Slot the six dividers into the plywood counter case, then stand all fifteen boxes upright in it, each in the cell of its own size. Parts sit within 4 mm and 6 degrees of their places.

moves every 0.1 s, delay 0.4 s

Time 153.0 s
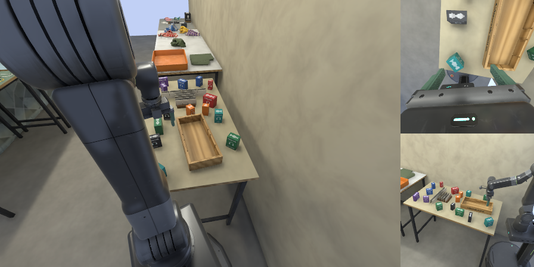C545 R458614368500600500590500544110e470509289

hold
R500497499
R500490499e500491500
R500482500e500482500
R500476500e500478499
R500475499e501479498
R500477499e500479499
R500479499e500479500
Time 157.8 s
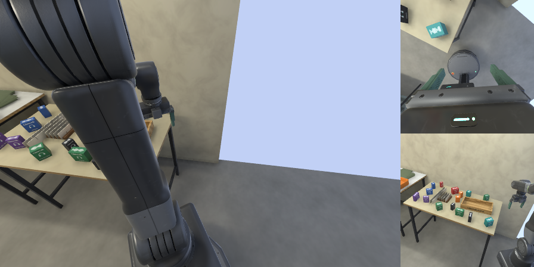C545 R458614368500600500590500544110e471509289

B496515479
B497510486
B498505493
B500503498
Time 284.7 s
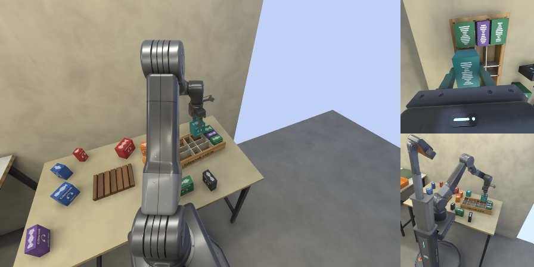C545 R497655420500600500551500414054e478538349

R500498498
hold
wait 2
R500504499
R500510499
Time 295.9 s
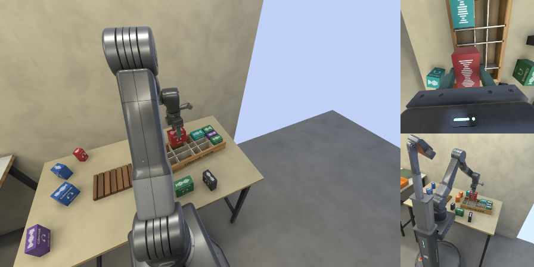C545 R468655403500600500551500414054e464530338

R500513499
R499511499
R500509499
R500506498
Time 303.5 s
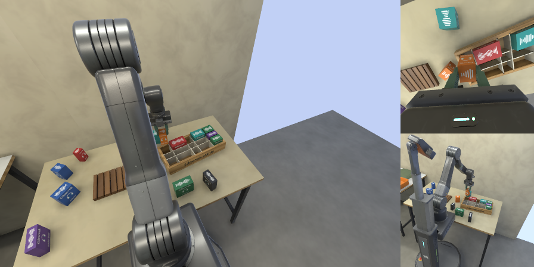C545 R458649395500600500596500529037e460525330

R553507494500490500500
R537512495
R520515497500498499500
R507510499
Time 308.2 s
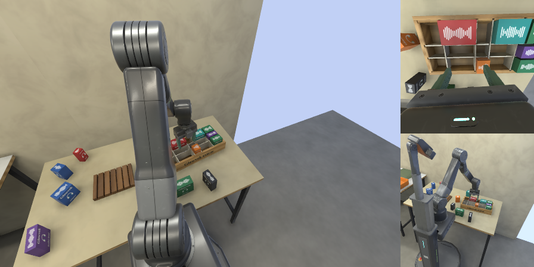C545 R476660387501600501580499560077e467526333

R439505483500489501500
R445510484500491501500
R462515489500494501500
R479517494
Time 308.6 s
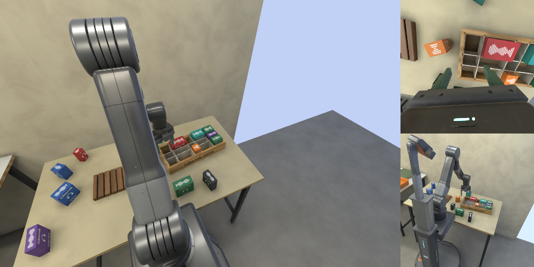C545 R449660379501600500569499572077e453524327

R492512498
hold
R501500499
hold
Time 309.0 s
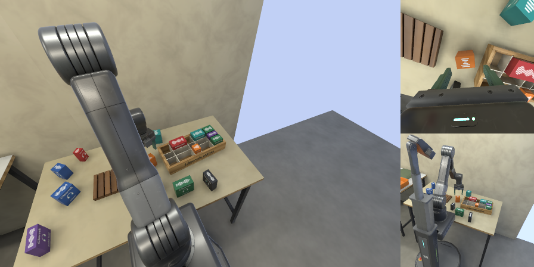C545 R432666374501600500562500579077e442528327

hold
hold
R501500500
hold
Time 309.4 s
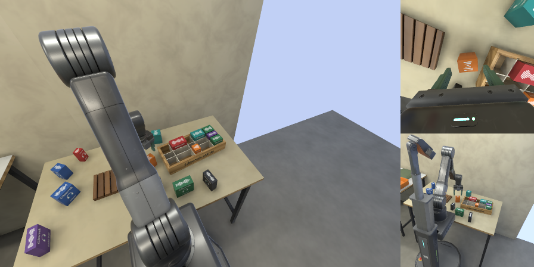C545 R431667374500600500562500579077e442529328

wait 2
R502509500
R502519500
R502524500500499500500
R501522499
R501513499
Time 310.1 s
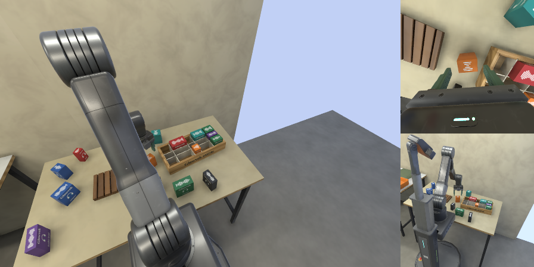C545 R431667375500600500562500579077e441530329

hold
hold
R500499499500500500475
R500500499
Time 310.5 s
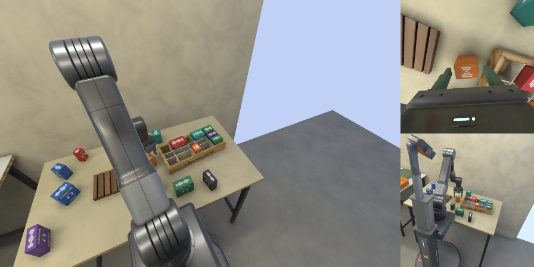C545 R432677375500600500561500579077e438535335

hold
hold
hold
hold
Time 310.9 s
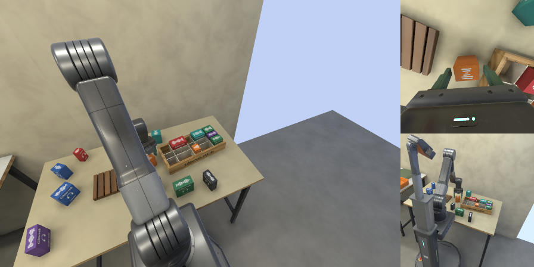C545 R432677375500600500561500579077e438535335

hold
hold
R501488500
R501475500
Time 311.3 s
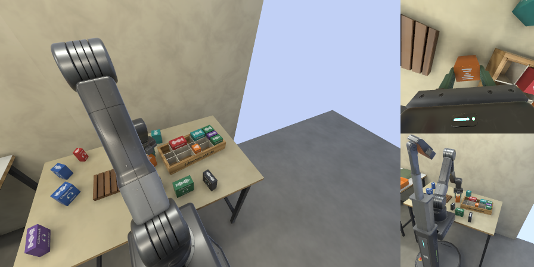C545 R432678375500600500561500579054e438535335

R500459499
R502449500500499500500
R513448508500494500500
R526455518500486500500
R539472527500475500500
R547488533500467500500
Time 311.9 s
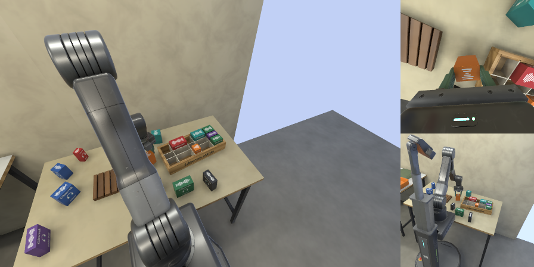C545 R432665375500600500561500579054e444526325

R551498536500463499500
R551500537501462499500
R551500536500462499500
R551500536500463500500
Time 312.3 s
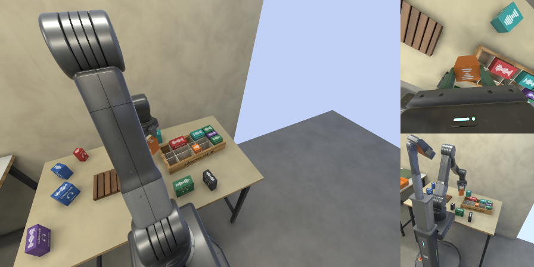C545 R445649384499600500537500593054e456522324

R549503534501465500500
R544506530501470499500
R531512521501482499500
R517515512500493500500
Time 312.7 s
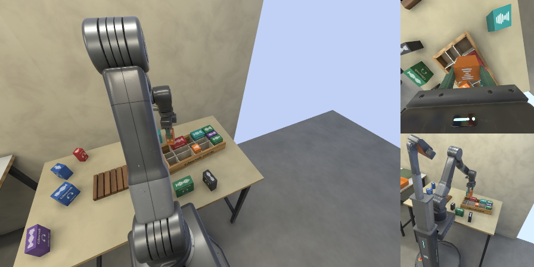C545 R466649400500600499482501598054e465527335

R506510505
R501503500
R500499498501500499500
hold
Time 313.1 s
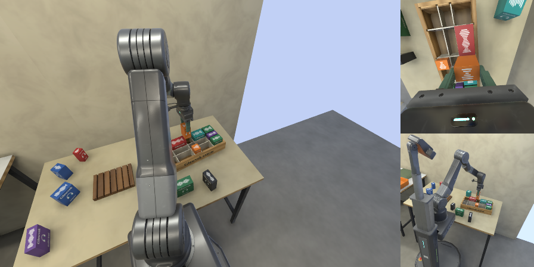C545 R483653411500600500449500586054e471533344

hold
hold
hold
R499499498
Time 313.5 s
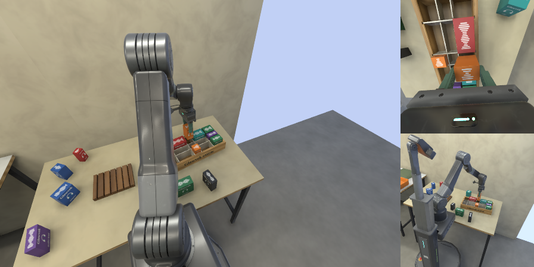C545 R484655412500600500449500586054e471534344

hold
hold
R499498499
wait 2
R500505499
R500510499
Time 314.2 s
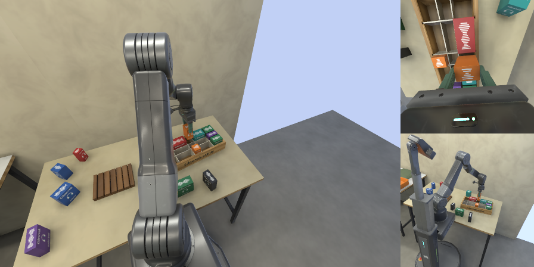C545 R483655412500600500449500586054e471534344

R499514499
R499514498
R500512498
R500508499
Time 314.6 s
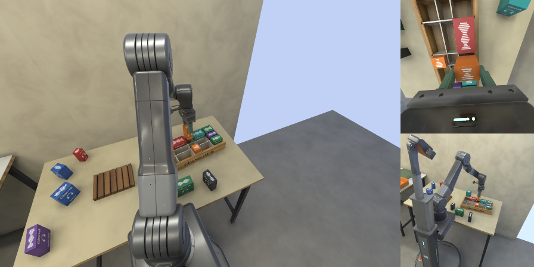C545 R483657412500600500449500586054e471535345

R500506499
R499504499
R499502499
hold
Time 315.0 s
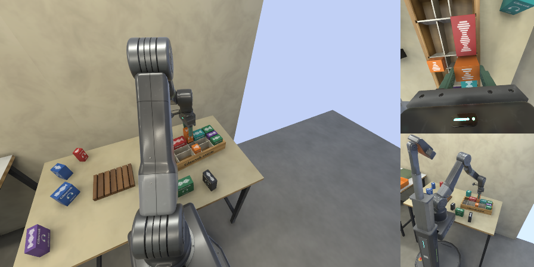C545 R483662412500600500449500586054e471537348

R500499499
hold
R500500499
R500505499
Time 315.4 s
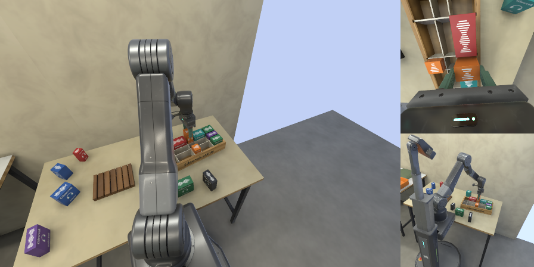C545 R483664412500600500449500586054e471538349

R500511498
R500517498
R499520499
R499517499
R500512499
R500507498
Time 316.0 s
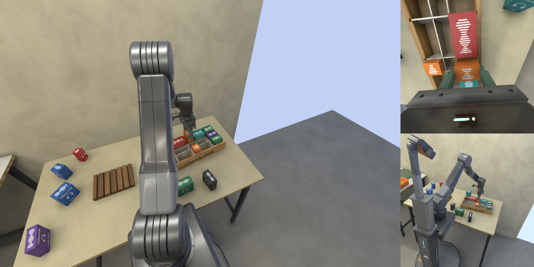C545 R483669412500600500449500586054e471541351

R500504498500500500509
hold
hold
hold
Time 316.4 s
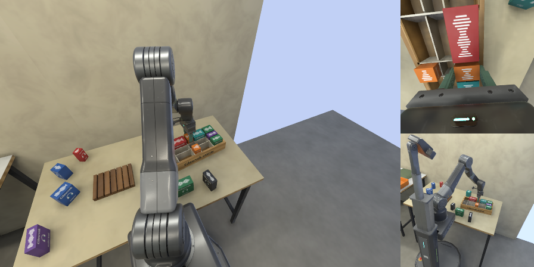C545 R483675412500600500449500586054e470544355

R499498499
R499489499
R498478499500500500497
R488468497500501500500
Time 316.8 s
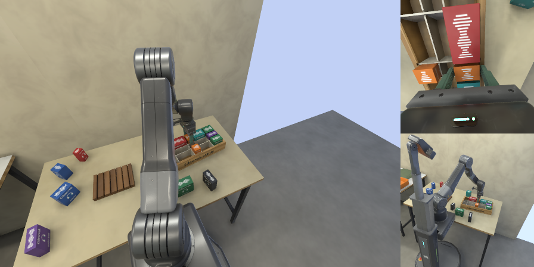C545 R483675412500600500449500586063e471544355

R474464495
R456472492500503500500
R444485490500506500500
R438495489500507500500
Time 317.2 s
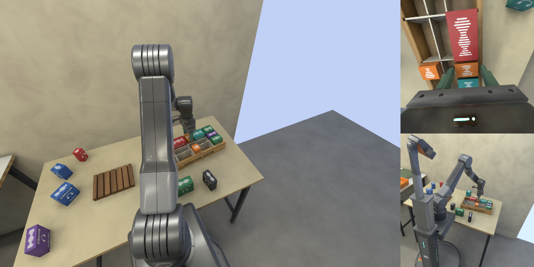C545 R481667412500600500449500586063e469540350

R437498489500508501500
R438499488500508501500
R438499489500508500500
R438499489500508500500
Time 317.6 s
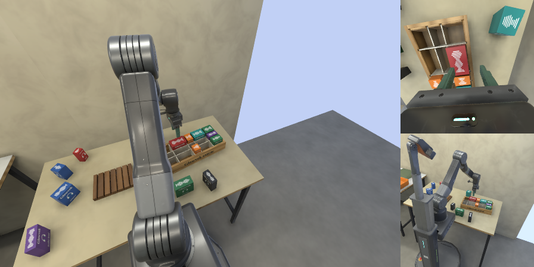C545 R459660408501600500456500590060e459535343

R438499489500508501500
R438499489500507501500
R438500489500507501500
R439500489500508500500
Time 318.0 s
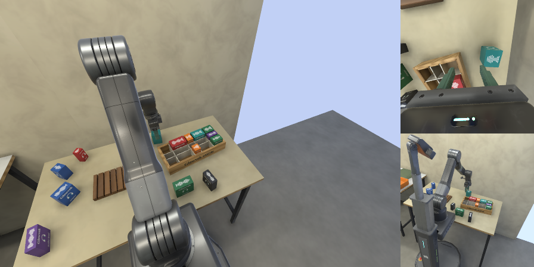C545 R433659404501600500467500594060e445535339

R439499489500508500500
R438499490500508501500
R438500490500508501500
R439499489500508501500
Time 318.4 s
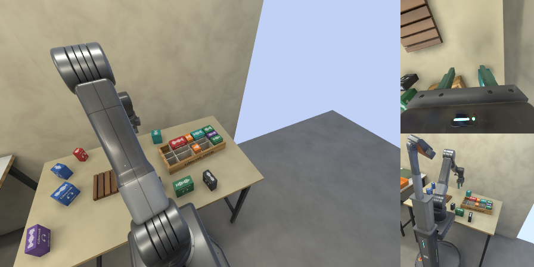C545 R406660399501600500478500598060e432539335

R439499489500508501500
R439499489500508501500
R439500490500507500500
R439499490500507500500
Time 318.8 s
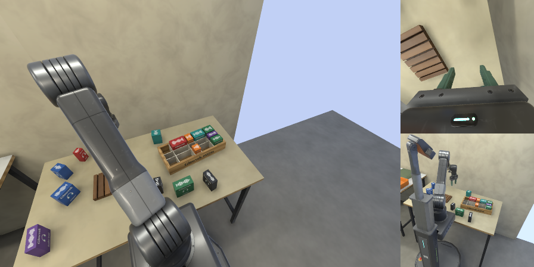C545 R379660395501600500490500600060e419545332

R440501490500507501500
R444505490500506501500
R451510491500504501500
R467515494
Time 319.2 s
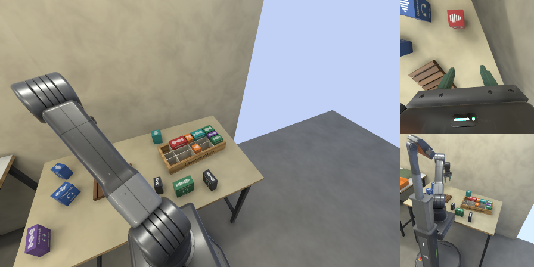C545 R352660391501600500501500600060e405556329

R484517497500501501500
R495511499
hold
hold
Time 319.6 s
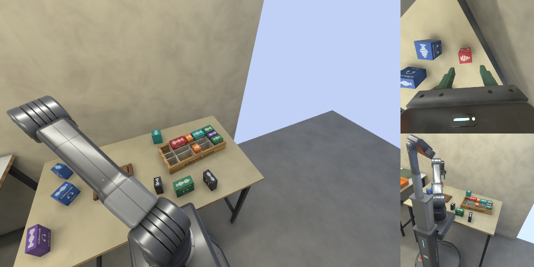C545 R331664387501600500508500600060e394571328

hold
hold
hold
R502499500
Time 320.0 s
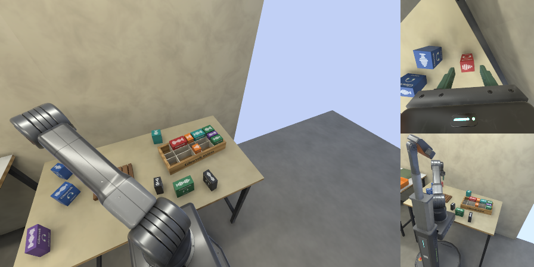C545 R330667387500600500508500600060e393574328

R503498501
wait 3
R503510499500499500500
R504520499500498500500
R503525500500498500500
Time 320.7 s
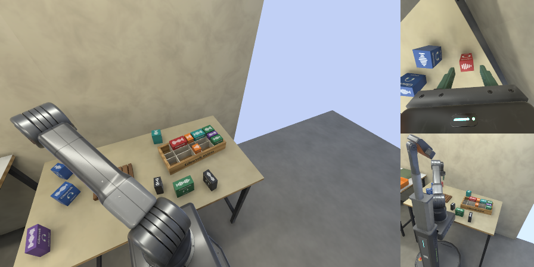C545 R330667387500600500508500600060e393574328

R501522500
R501513499
hold
R502499499
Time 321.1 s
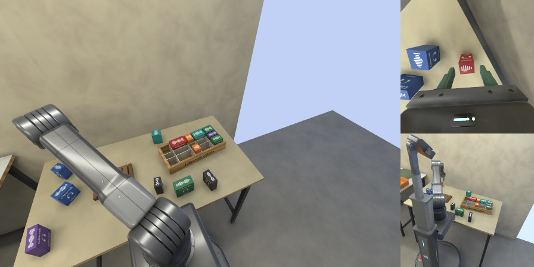C545 R331674387500600500506500600060e392577329

R502499500500500500475
hold
hold
hold
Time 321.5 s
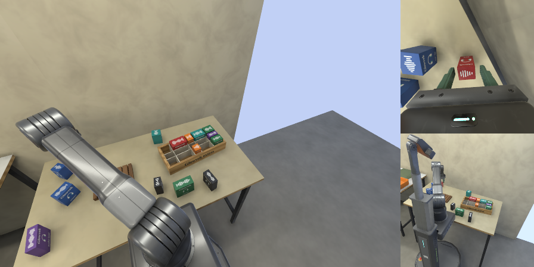C545 R331678387500600500506500600060e391579329

hold
hold
hold
hold
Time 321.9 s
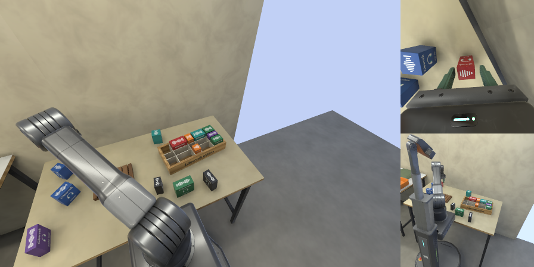C545 R331678387500600500506500600038e391579329

R501488499
R501476499
R501460499
R504450500
R515446501500501500500
R530453502500502500500
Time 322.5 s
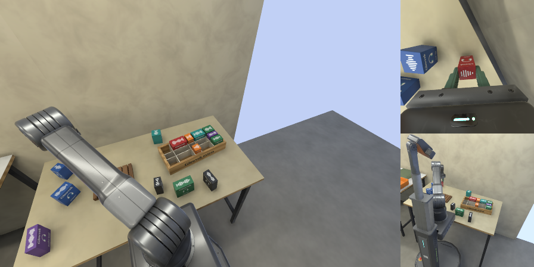C545 R331673387500600500506500600037e392576329

R547469504500505500500
R559487504500508500500
R565497505500511500500
R565498505500512500500
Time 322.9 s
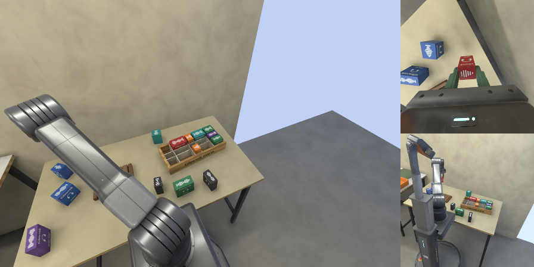C545 R339651388500600500508500600037e399562326

R565499505500513500500
R565499505500513499500
R565499505500512499500
R565499504500512500500
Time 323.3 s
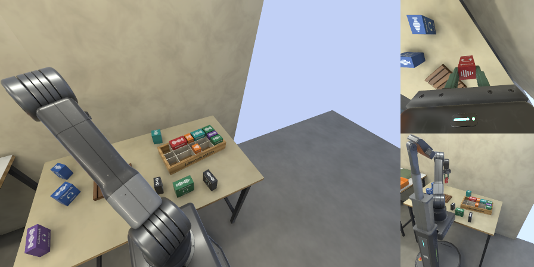C545 R363649390499600500522500598037e414545327

R565499504500513500500
R565499505500513499500
R564499505500512499500
R564499505500512500500
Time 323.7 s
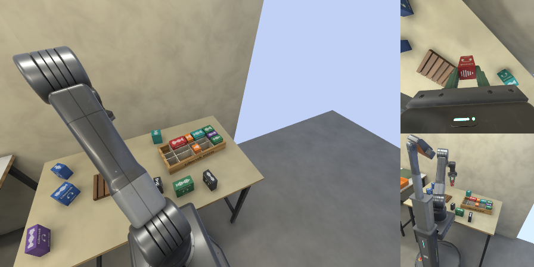C545 R390649392499600500540500592037e428535327

R564499505500513500500
R565499504500513499500
R564499504500512499500
R564499504500512499500
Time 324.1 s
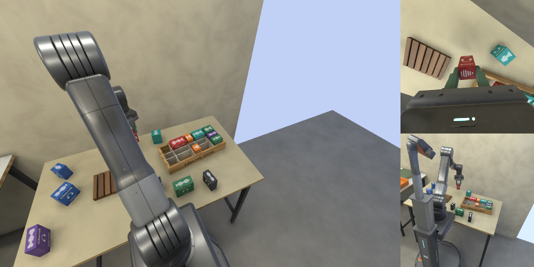C545 R418649395499600500557500582037e441529329

R564499505500512500500
R564500505500513500500
R564500505500513499500
R563500504500511499500
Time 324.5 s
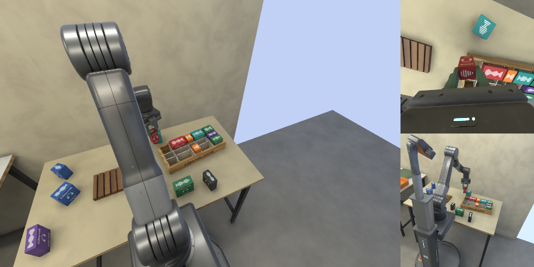C545 R445649397500600500571500570037e454526330

R559502504500508499500
R553506504500506499500
R537512502
R521514501
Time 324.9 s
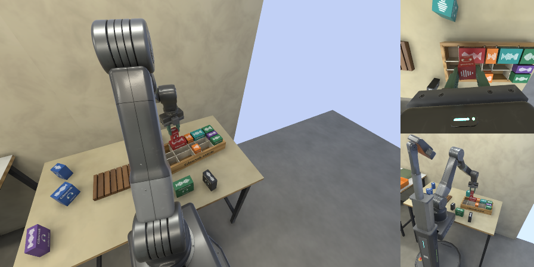C545 R473649399500600500583500556037e467526333

R508509500
R502503499
hold
hold
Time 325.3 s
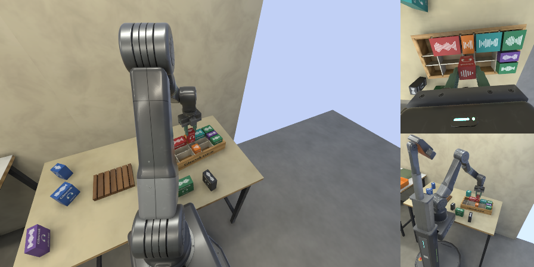C545 R490655401500600499586500552037e474529338

hold
hold
R499499498
R498499498
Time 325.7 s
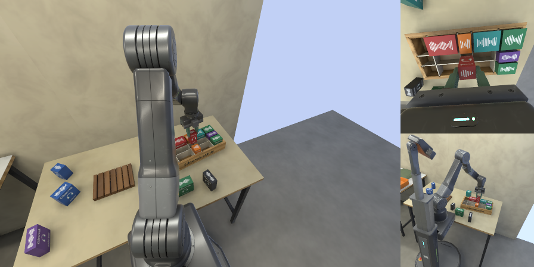C545 R490655401500600500586500552037e475529339

R498499498
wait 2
R500504499
R500509499
R500513499
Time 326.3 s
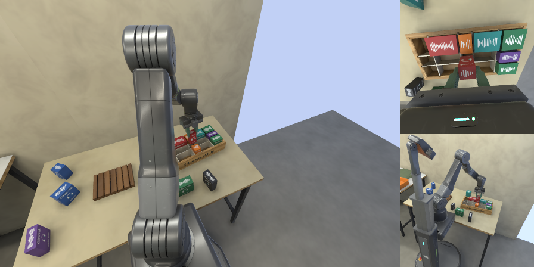C545 R490655401500600500586500552037e474529339

R500514499
R500512499
R499508498
R499506498
